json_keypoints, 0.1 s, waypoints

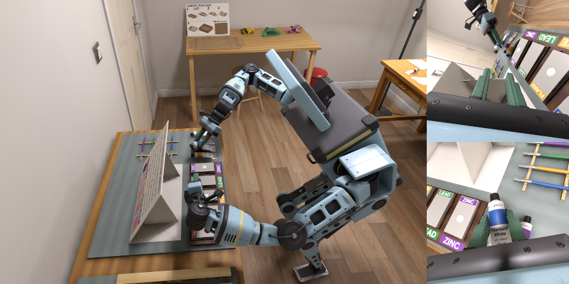R 601 -239 97, 64 27 -72, 39 -92 -1, 33. L 655 63 156, -14 -97 -21, -12 22 -97, 28. Base. Camera 736 840 972, -15 -77 -63, -98 20 -1
{"right": {"points": [524.1, -271.8, 183.1, 590.5, -214.4, 97.1, 611.0, -263.2, 96.6]}, "left": {"points": [671.5, 179.6, 181.2, 652.1, 68.7, 133.1, 657.9, 57.9, 179.9]}, "base": [0.0, 0.0, 0.000]}

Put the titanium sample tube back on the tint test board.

{"right": {"points": [504.0, -330.5, 162.8, 583.5, -309.7, 71.6, 580.2, -361.0, 71.5]}, "left": {"points": [671.4, 179.8, 181.5, 652.1, 68.8, 133.7, 657.8, 58.2, 180.5]}, "base": [-0.3, 0.5, 0.000]}
